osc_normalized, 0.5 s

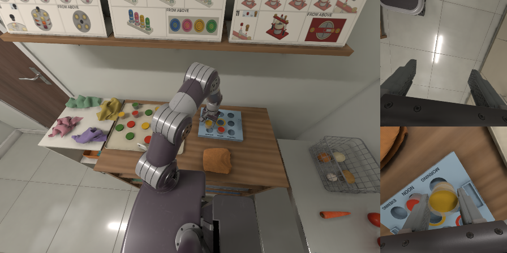R -142 -566 117, 1 -1 -100, 88 -48 1, 49. L 321 432 192, 0 0 -100, 0 100 0, 94. Base. Head -86 57. Camera -56 -70 836, 4 -54 -84, -100 -7 0

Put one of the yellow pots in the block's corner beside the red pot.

[-0.073, -0.005, -0.028, 0.004, 0.002, -0.045, 0.09, -0.001, 0.000, 0.000, 0.000, 0.000, 0.000, -1.00, 0.000, 0.000, 0.000, 0.000, 0.000]
